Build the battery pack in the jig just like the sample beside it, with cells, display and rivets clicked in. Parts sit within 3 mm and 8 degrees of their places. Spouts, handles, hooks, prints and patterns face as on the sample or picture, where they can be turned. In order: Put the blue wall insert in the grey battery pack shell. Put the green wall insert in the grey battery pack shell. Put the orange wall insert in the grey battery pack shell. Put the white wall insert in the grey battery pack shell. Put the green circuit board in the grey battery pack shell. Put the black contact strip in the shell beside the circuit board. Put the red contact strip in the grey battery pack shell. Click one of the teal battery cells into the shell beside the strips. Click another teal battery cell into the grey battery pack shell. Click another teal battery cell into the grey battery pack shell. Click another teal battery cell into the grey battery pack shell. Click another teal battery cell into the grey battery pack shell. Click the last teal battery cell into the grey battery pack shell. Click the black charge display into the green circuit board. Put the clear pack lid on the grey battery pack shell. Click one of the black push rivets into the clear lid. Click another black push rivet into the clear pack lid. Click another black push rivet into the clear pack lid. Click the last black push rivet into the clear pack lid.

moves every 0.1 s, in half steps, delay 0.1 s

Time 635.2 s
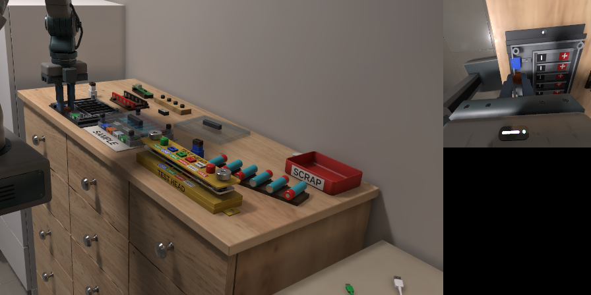C521 R403607576500600500578500562017e405479521

hold
hold
R500500500500500500510
R500500500500500500507
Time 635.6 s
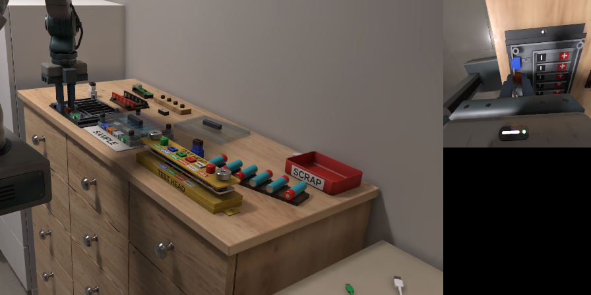C521 R403607576500600501578500562017e405479521

hold
hold
R500498500
R500488500
R500476500
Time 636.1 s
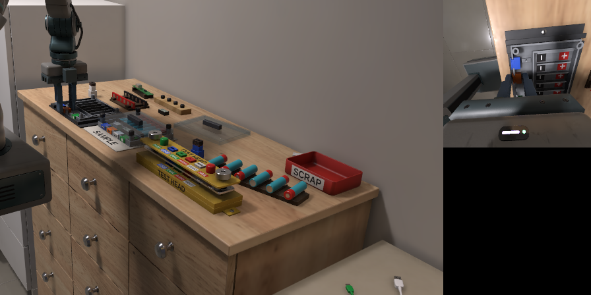C521 R403606576500600501578500562024e405479521

R501458499500502500500
R508444497500504500508
R528452490500512497500
R550472483500524494500
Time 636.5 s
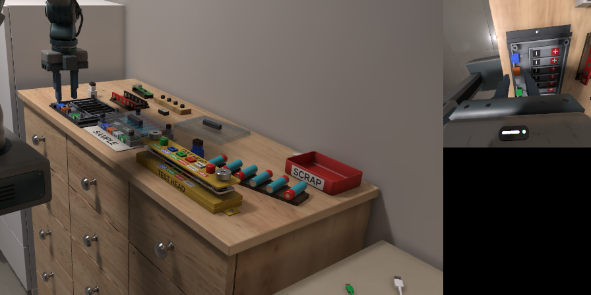C521 R404597576500600501580499560032e405475516

R578490473500538492500
R601498464499548489500
R614498459499554489500
R617500459501556487500
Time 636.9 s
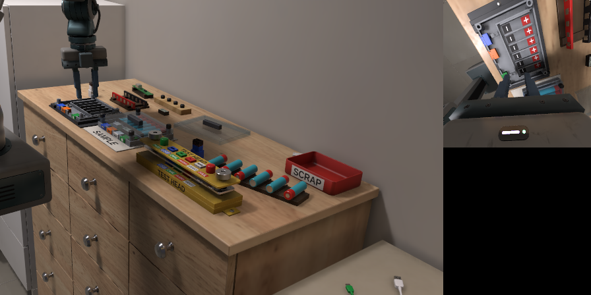C521 R422594569507600499594493534032e406471511

R617500459502556486500
R618500458503556484500
R619498459506556484500
R618500458506556484500
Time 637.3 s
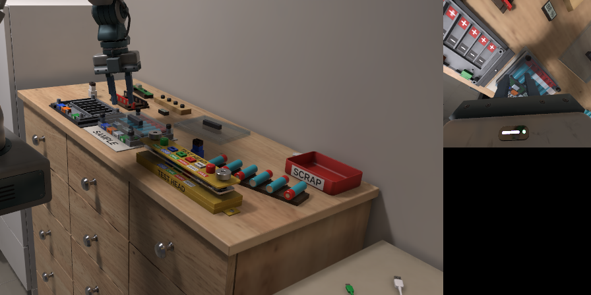C521 R448594560516599496598483492032e409471510

R618500458508556485500
R617498459509556484500
R618498460510554482500
R617500459512554484500
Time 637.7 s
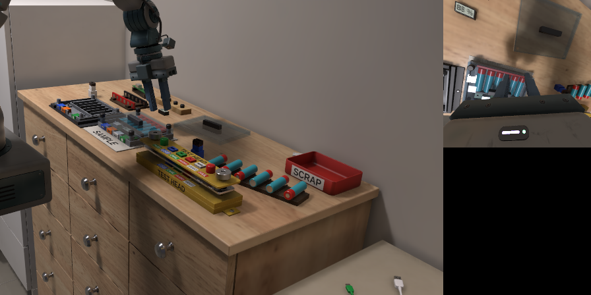C521 R474594550525597494584475451032e414474511

R618502458513554482500
R619504459514554481500
R617508459516552482500
R617510459516552482500
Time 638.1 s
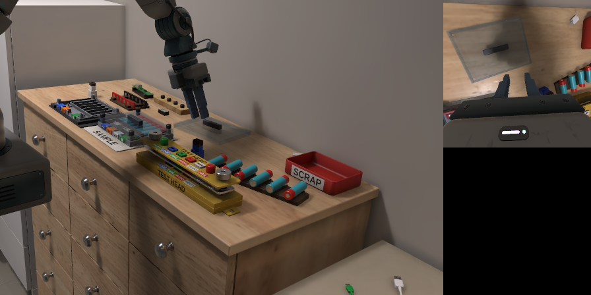C521 R499595541534594491553473420032e422479514

R618510458517552481500
R617512459520552480500
R617512459522550482500
R617512459522548482500
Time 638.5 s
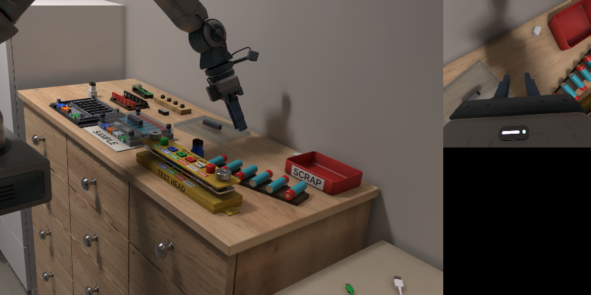C521 R525597531542590488514481403032e432488518

R605512463519544482500
R593510468517540483500
R571508475515530486500
R551508481512520489500
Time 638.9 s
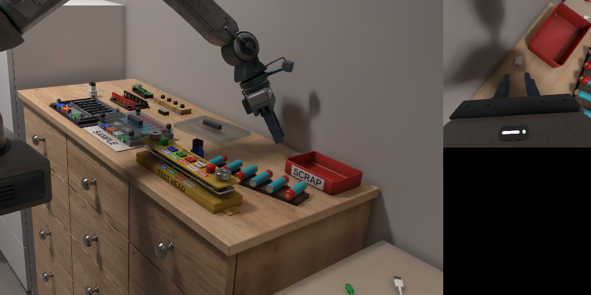C521 R547600523549586486481495402032e444499519

R528504490508512494500
R512502495
hold
hold
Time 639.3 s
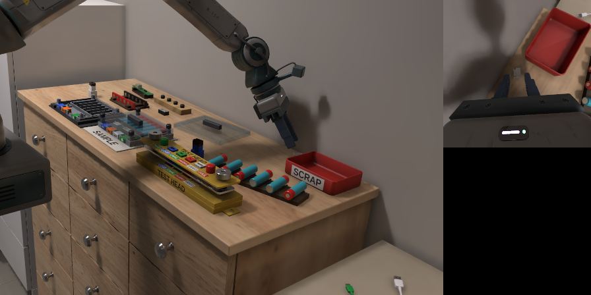C521 R552601521551585486473500404032e448504518

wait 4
R499498501
hold
hold
hold
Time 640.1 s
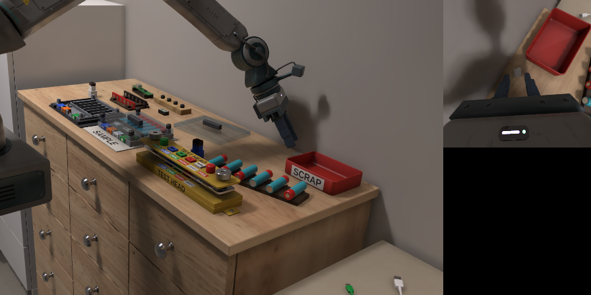C521 R552600521551585486473500404032e448503519

R505508497
R511516497
R515524495500502500500
R515530495
R512524495
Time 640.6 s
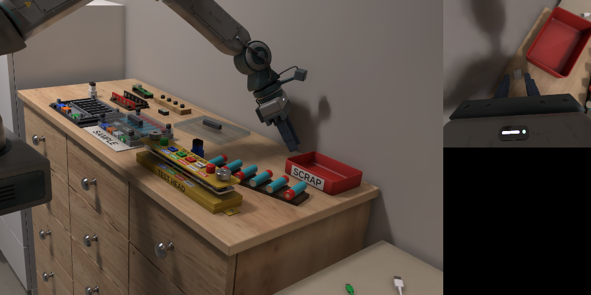C521 R554603521551585486473500404032e450506519

R508512497
R503504500
R501500501500500500468
hold
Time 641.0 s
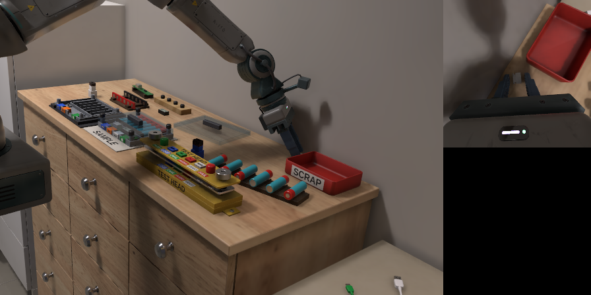C521 R556607520551585486473500404032e452509518

R500500500
hold
R500498500
R500490500
R497476500500498500500
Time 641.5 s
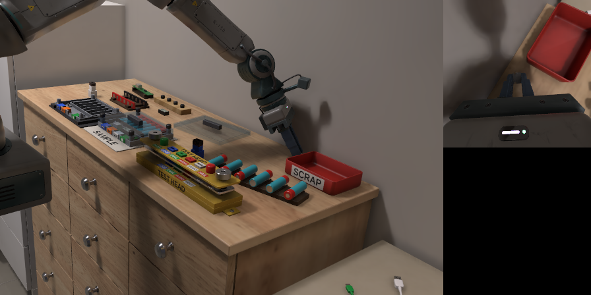C521 R556607520551585485472500404017e452509518

R489450503499494501500
R475430507496490504500
R447430517492480512500
R421446526487466518500
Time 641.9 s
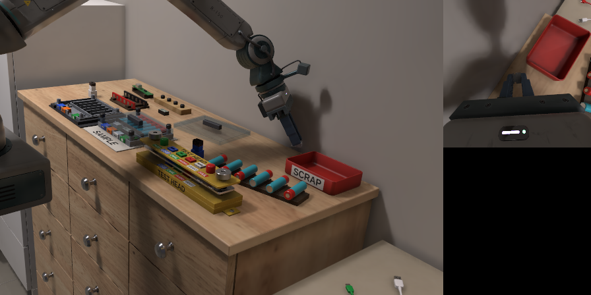C521 R553597521551585487477499403017e449502516

R400468531483456522500
R385488537483450525500e452444484
R379500540485446526500
R378504541487444526500
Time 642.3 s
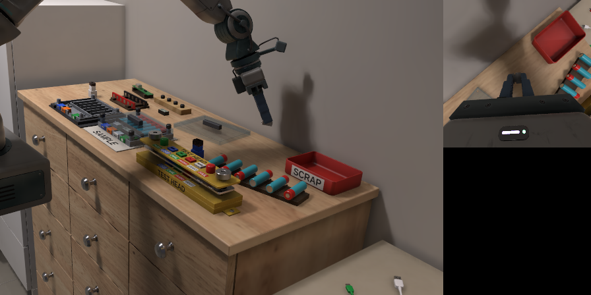C521 R533589528541591491508486401017e438488512

R380504538489444525500
R378502538492444525500
R379502540493442523500
R379502540494442522500
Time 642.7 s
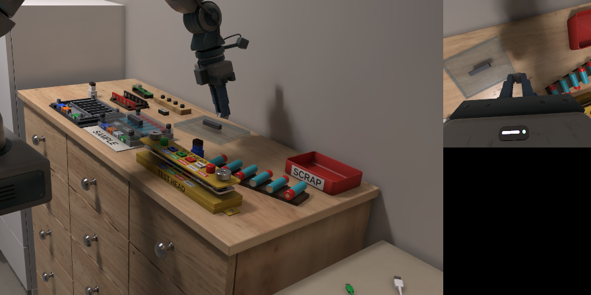C521 R507590537526596497551484415017e430478507

R379502540497442521500
R379502540500442521500
R379500540504442520500
R379500540505440518500
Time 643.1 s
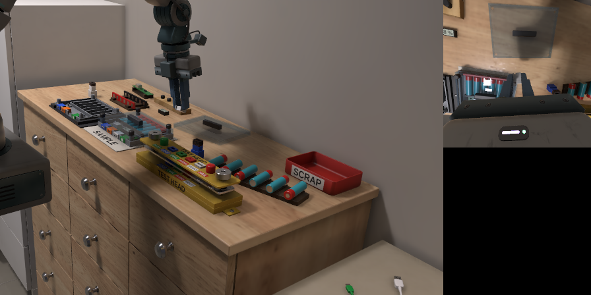C521 R481590546512599503584492446017e425472501

R379500540507440517500
R379500540509442516500
R379500540512442516500
R379500540514442515500
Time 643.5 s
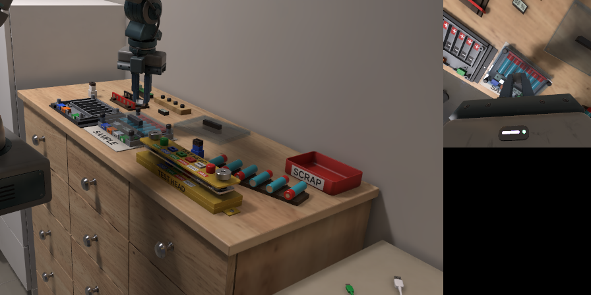C521 R454590555497599510599505488017e423469497

R379500540515442513500
R382502540518444513500
R390512536519448512500
R401522533519454509500
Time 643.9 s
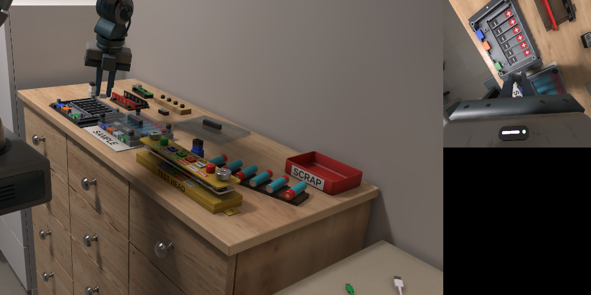C521 R428590564482597516594513532017e423469497

R422530524515464508500
R443532519512474505500
R468526512507484504500
R485516505504492501500
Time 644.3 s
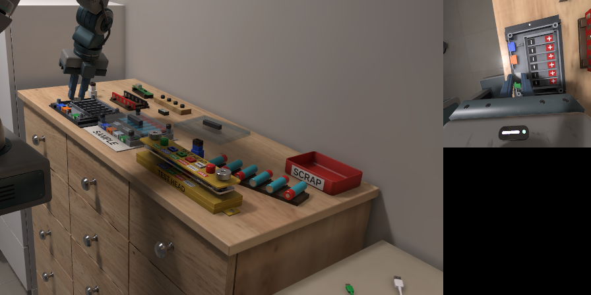C521 R411596570472594520580512558017e428474502

hold
R499502499
hold
hold
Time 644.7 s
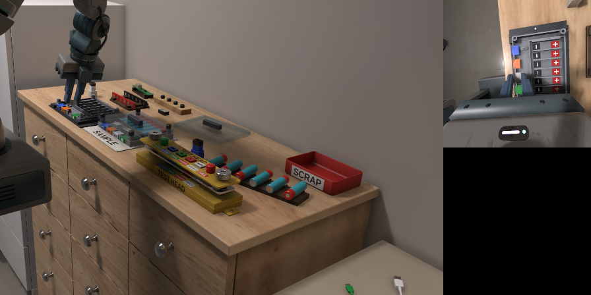C521 R408598570471593521578511561017e429475503

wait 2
R500506500
R500512500
R500518500
R501518499
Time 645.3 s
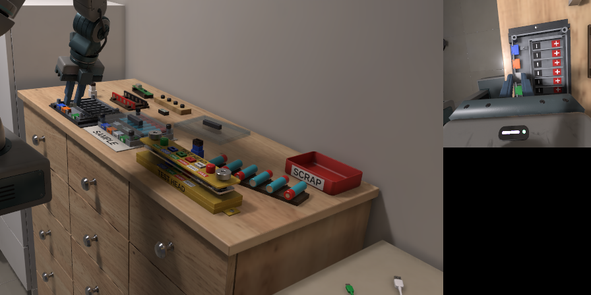C521 R408600570471593521578511561017e430476504

R501514499
R500508500
R496504499
R493504496
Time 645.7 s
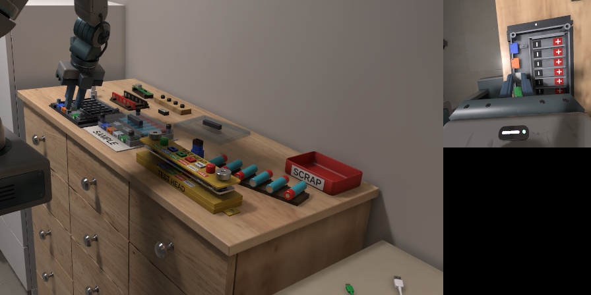C521 R409602570470593521578511561017e431478505

R490504494
R490504494
R493502496
R493502499
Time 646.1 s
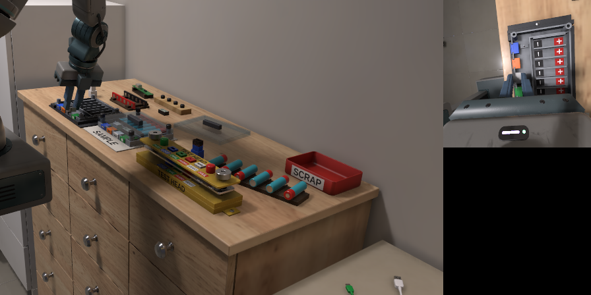C521 R408603570471593522579510561017e430477505

R493502502
R493502505
R495502503
R495504503
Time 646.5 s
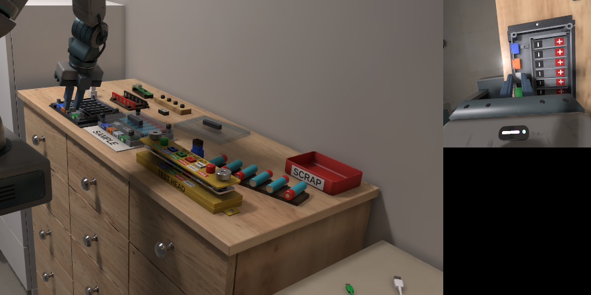C521 R408603570471594521578511561017e430478506

R496506502510500504500
R497508500522498506500
R499508499532500507500
R501506499533502505500
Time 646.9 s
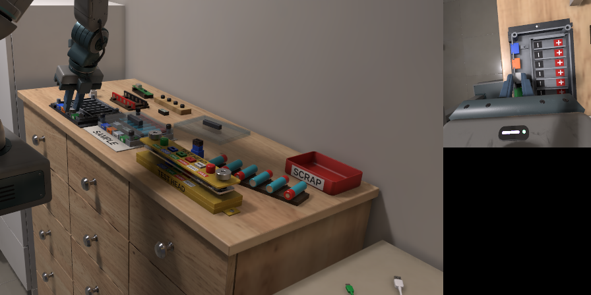C521 R408604570469590530578506562017e435479504

R501504499521502503500
R501504499
R500504500
hold
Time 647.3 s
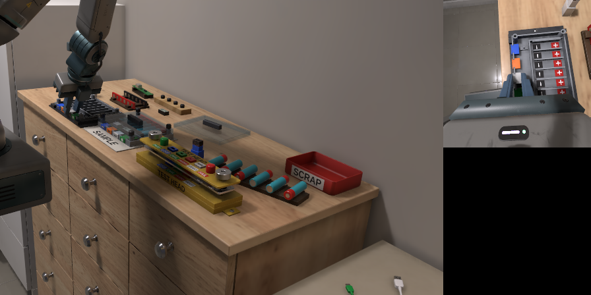C521 R408605570468585542579499562017e447484497

hold
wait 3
R501500499
hold
hold
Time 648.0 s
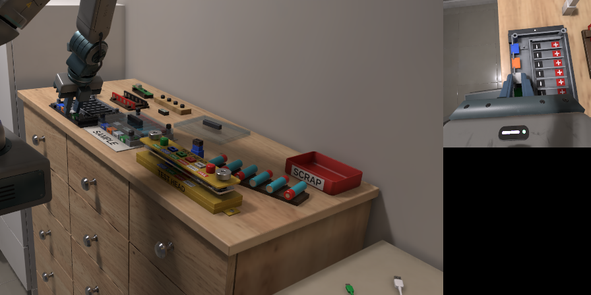C521 R408605570468585542579499562017e447485497

hold
R500500500500500500510
R500500500500500500507
hold
hold
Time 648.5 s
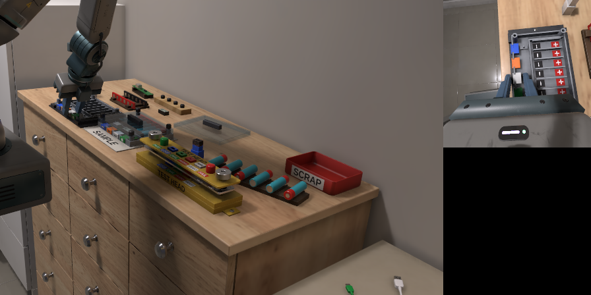C521 R408605570468585542579499562024e447485497

R500494500
R500484500
R501466501
R502444504501498499500
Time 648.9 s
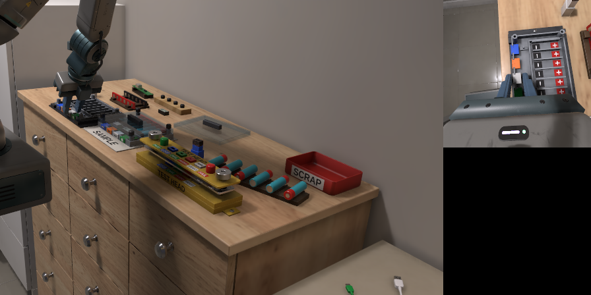C521 R408604570468585542579499562024e446483496

R508440518502490491510
R518454540502480480500
R528474571504470469500
R537490594505460459500
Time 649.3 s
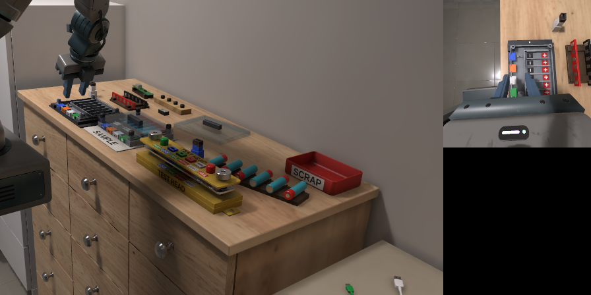C521 R411593574471587541573493567034e438476494

R543498605501452453500
R548502609500448452500
R549502613497446452500
R550502612494444452500
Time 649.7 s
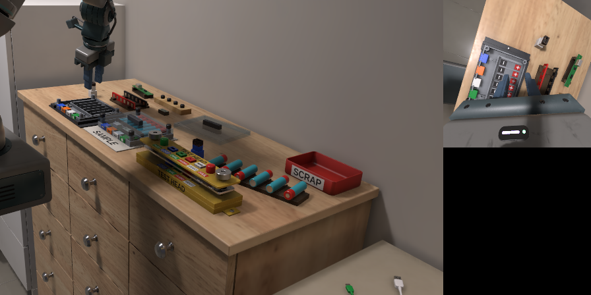C521 R419591596488593535540473587034e427478510

R549504613492444452500e468562587
R549506613487444454500
R546510611486446455500
R547516606483448458500
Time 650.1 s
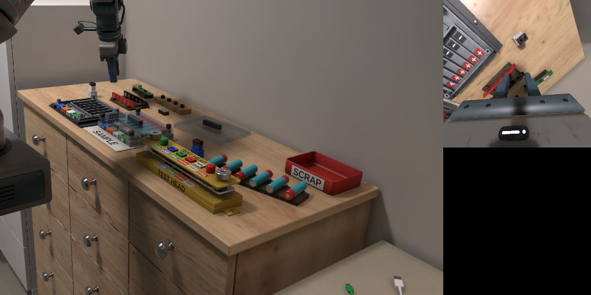C521 R430592620508596526491474596034e421492528

R542520594484454464500
R534522576486462471500
R523518552489472479500
R515512532492484488500
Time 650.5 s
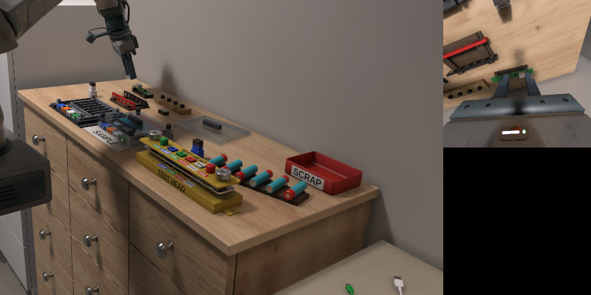C521 R439595640525595520455493589034e417514544

R509508516497492495500
hold
hold
hold
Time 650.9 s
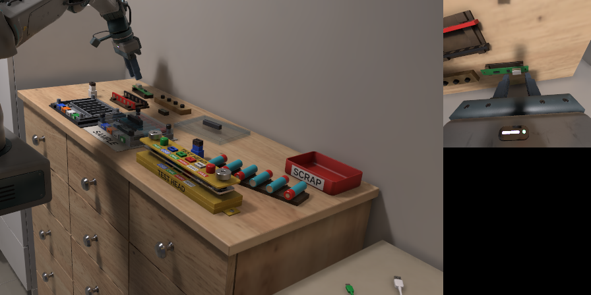C521 R441597645529594519447500585034e414523548

R503508500
R506516502
R507526504
R509530505
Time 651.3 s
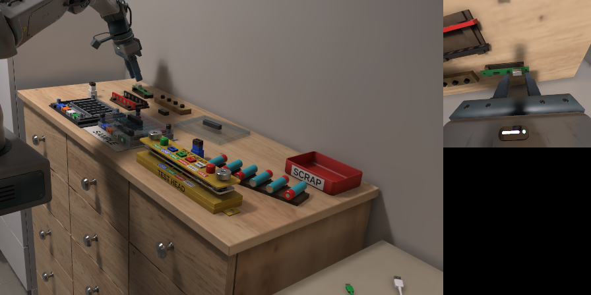C521 R442598645529594519447499585034e415524549

R507522504
R506512502
hold
R500502500500500500466
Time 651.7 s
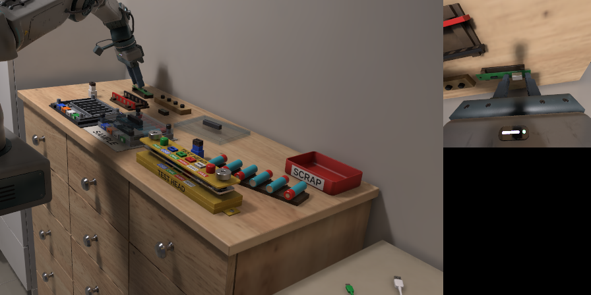C521 R443603646529594519447499585034e415528550

hold
hold
hold
R500498500
R500488500
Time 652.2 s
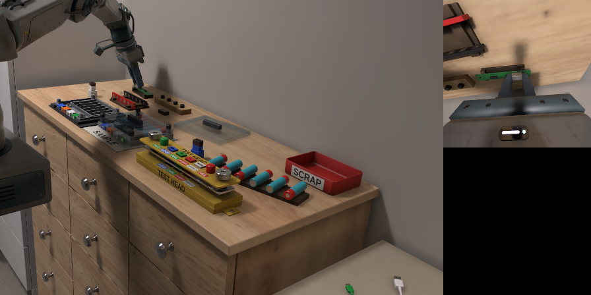C521 R443603646529594519447499585021e415528550

R500476497
R495458490
R489446479500498500500
R475456456
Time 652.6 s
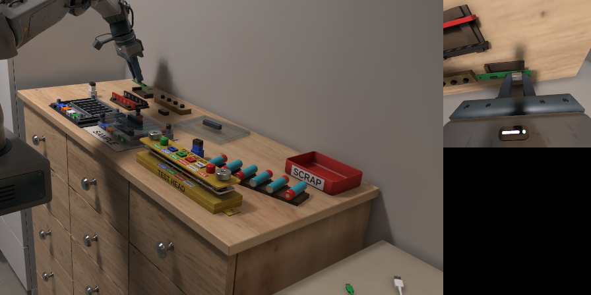C521 R443597644529594519447499585021e415524549

R460476430500496500500
R449490409500496500500
R442496397500496500500
R438502392497494500500
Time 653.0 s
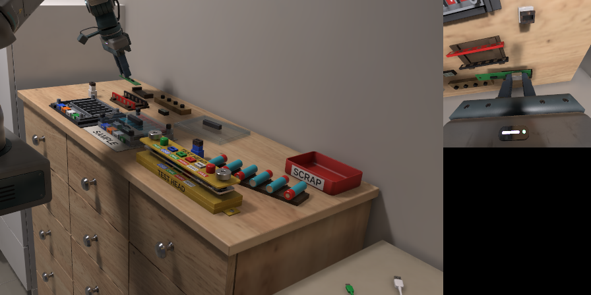C521 R433592629529593521445499583021e415503539

R438502392497494500500
R440502393497496500500
R437504393497496500500
R439510397499494501500
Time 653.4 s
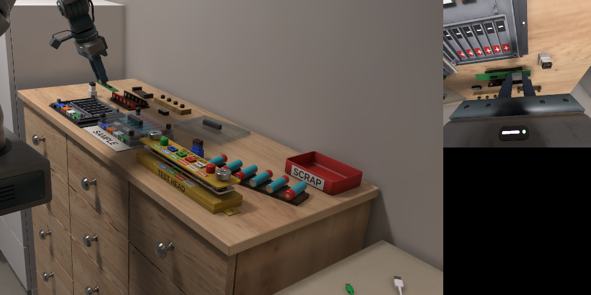C521 R420592606528594521442499581021e408484526

R443516404499494501500
R454520419
R464520436497498500500
R476518457
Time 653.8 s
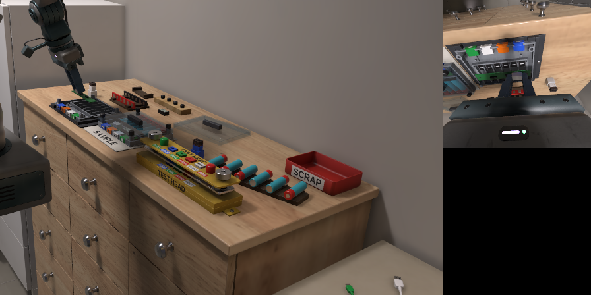C521 R408596587527594522439499579021e400475517

R486512477500498500500
R494506489
hold
R500500500
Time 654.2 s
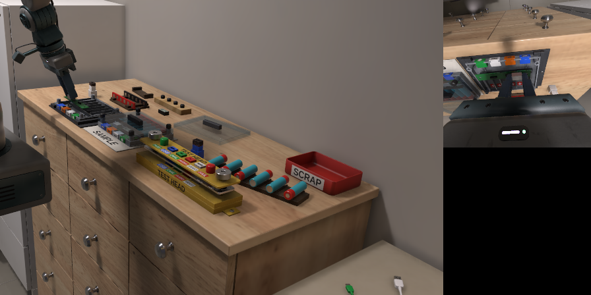C521 R405598582526594522438499578021e397473516

hold
hold
hold
R500504500
R500510500
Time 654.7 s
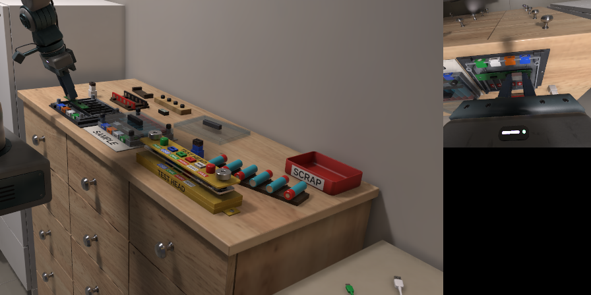C521 R405598582526594522438499578021e397473516

R500516500
R499520499
R499518499
R500514500
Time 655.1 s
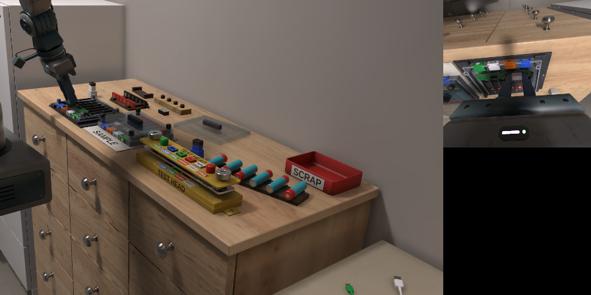C521 R405602582526594522438499578021e397475518

R500510500
R501508499
R501506499
R500504500
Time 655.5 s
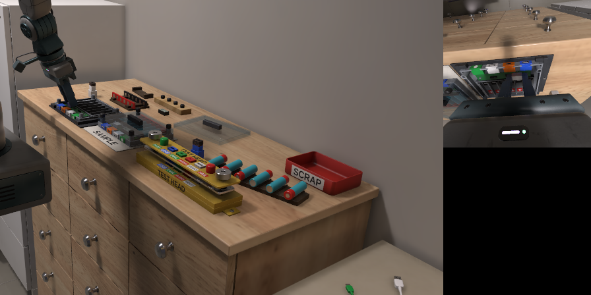C521 R405604582526594522438499578021e396476520

R500502500
hold
hold
R500500500500500500510
R500500500500500500507
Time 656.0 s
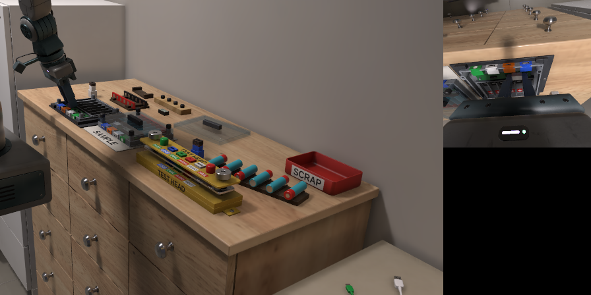C521 R405604582526594522438499578021e396476520

hold
hold
R501494499
R501484499
